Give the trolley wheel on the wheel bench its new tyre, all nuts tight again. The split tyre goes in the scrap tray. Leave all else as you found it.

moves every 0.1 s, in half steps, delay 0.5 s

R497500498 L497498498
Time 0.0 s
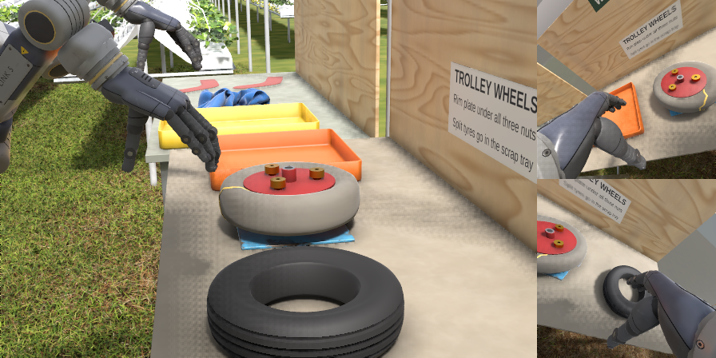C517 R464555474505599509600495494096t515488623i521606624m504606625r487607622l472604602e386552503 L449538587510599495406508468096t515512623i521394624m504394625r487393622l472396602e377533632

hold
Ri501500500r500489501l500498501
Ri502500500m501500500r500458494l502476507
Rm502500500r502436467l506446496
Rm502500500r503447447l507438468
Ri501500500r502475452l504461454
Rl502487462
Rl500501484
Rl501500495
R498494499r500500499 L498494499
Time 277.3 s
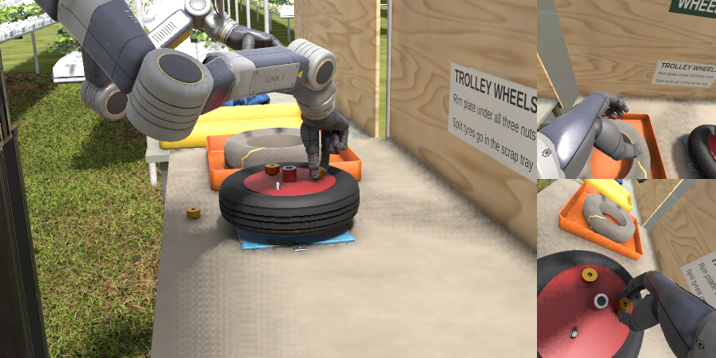C517 R519582550500600499529501596019t514530624i524564625m507564625r490540561l479540555e465531463 L499548643530573439408506462065t515493624i521413625m504413626r487413622l472411609e405558633

R497500501500620500500
R497500501498614499500t503520493i499489497m499490496e544500598
R497500501497592501500t501506498i500497499m500497499l500500501
R497500501497564501500t500499500i500501500m500501500r500500501
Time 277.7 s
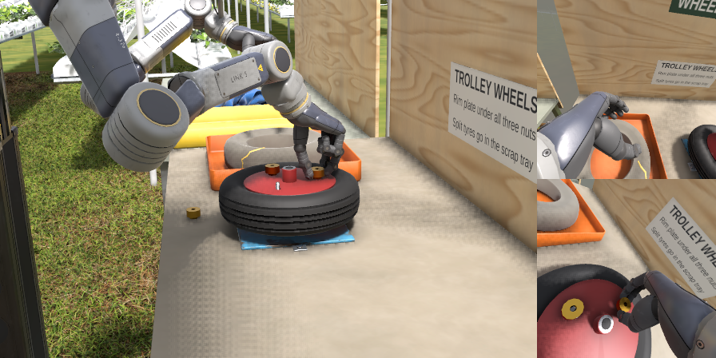C517 R519582550500600500588500548019t515530624i524564625m507564625r490541558l479541552e457543470 L499548643530573439408506462065t515493624i521413625m504413626r487413622l472411609e405558633

R497500501497532501500t501498500i499503500m500502500
Rt501497500i499504500m500503500
R497500498499502502500t501496500i500505500m500504500
Rt501494500i500506500m500506500r500500502l501498502
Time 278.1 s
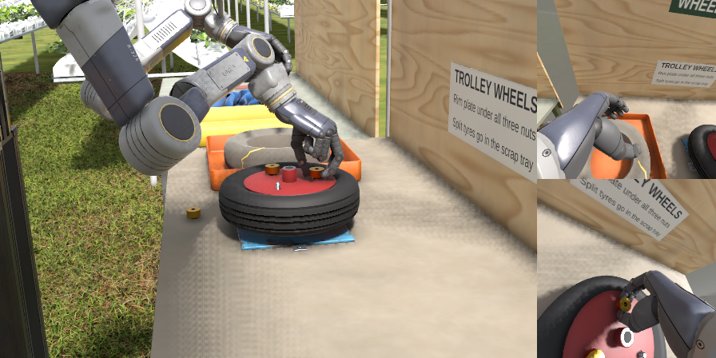C517 R519582550501600501594500465019t515530624i524564625m506564625r490542556l478542551e460549489 L499548643530573439408506462065t515493624i521413625m504413626r487413622l472411609e405558633

Ri500503500r500499506l500499502
R498500499500494500500i500502500m500503500l501498505
R498500499500474500500r500499503
R498498496500448500500r500500502l500500503e482506452
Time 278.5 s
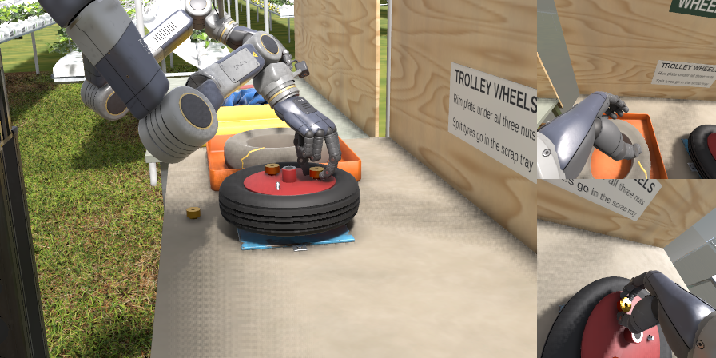C517 R519582550501600500579499439025t514527624i524567625m506567625r490542557l478542552e464547497 L499548644530573439408506462065t515493624i521413625m504413626r487413622l472411609e405558633

R496498495500416500500r500500502l500500502
R498498496500392500500l501499502e459502408
R498498496500384500500r500500502l501499502e469484403
R500498496500384500500
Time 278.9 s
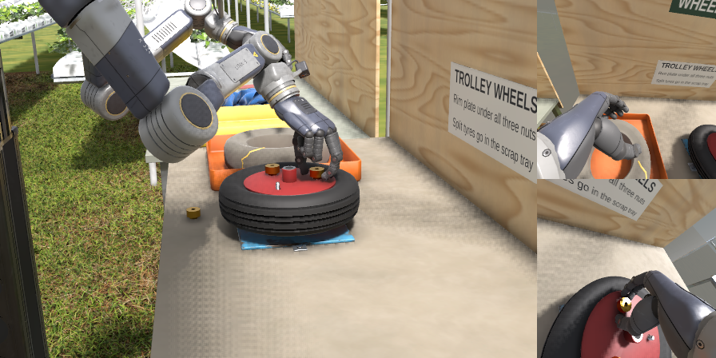C517 R519582550500600500580500440036t515521624i524572625m506572625r490541562l478540554e464547497 L499548644530573439408506462065t515493624i521413625m504413626r487413622l472411609e405558633

R499498497502390501500t498498501r500500501l500500501
R501496498502396501500
R501496498502402501500
R500498500502410501500
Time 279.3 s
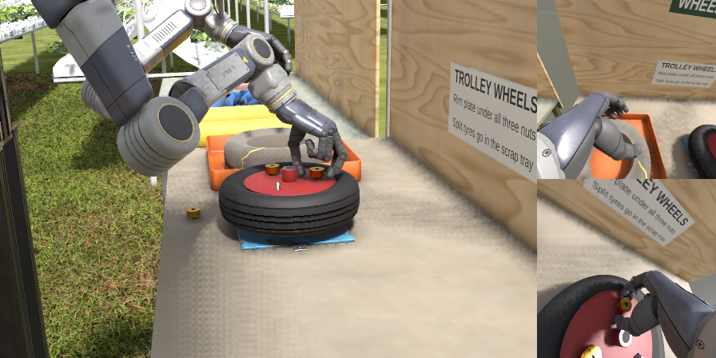C517 R519582550500600500600500494036t516521624i524572625m506572625r490541564l478539558e457549483 L499548644530573439408506462065t515493624i521413625m504413626r487413622l472411609e405558633

R499498502503412499500
R499496502503408499500
R500496500500406500500
R497498501500400500500
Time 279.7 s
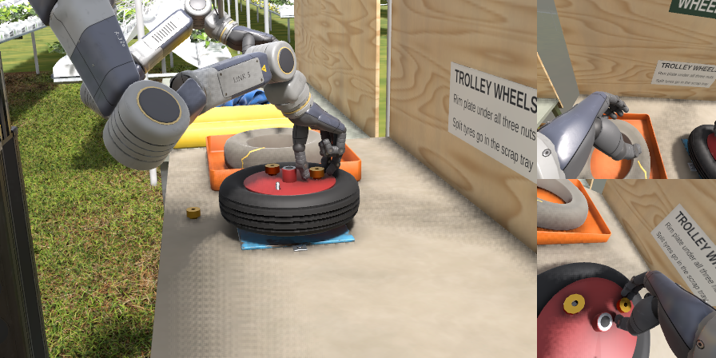C517 R519582550500600499572501570036t515521624i524572625m506572625r490541566l479539559e459539466 L499548643530573439408506462065t515493624i521413625m504413626r487413622l472411609e405558632

R497500501500390500500e570458581
R498500499501382498500t500506500i500492500m500492500
R500498500501380498500i500489500m500489500
R498498499500394500500t500506500m500495500
